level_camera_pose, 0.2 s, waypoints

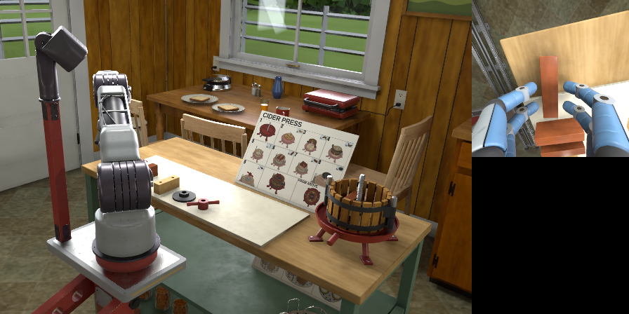R -470 689 1802, 7 100 -6, 76 -1 65, 41, tips 18 -29 147, 18 28 146, -18 29 147, -18 -28 147. Base. Camera 759, 2 36 93, 100 -4 0
R382672700507600494576499565041t500500500i500500500m500500500r500500500 B500500500

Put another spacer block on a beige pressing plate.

R383676701507600494576499565041
